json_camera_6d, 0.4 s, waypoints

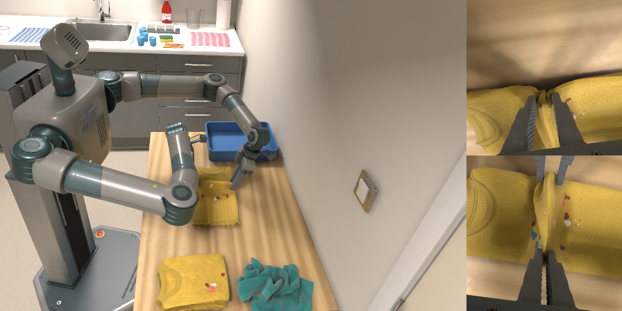R -147 110 1403, 23 75 62, 11 61 -78, 7. L -1 123 1445, -38 75 53, 11 61 -78, 25. Base. Camera 1798, 8 -79 -61
{"right": {"position": [-0.147, 0.110, 1.403], "rotation": [0.967, -0.247, -0.053, 0.113, 0.611, -0.784], "gripper": 0.007}, "left": {"position": [-0.001, 0.123, 1.445], "rotation": [0.917, 0.242, 0.317, 0.110, 0.611, -0.784], "gripper": 0.025}, "base": [0.000, 0.000, 0.000]}

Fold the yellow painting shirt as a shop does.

{"right": {"position": [-0.147, 0.110, 1.403], "rotation": [0.967, -0.247, -0.054, 0.113, 0.611, -0.784], "gripper": 0.005}, "left": {"position": [-0.001, 0.125, 1.443], "rotation": [0.916, 0.243, 0.318, 0.110, 0.610, -0.785], "gripper": 0.014}, "base": [0.000, 0.000, 0.000]}
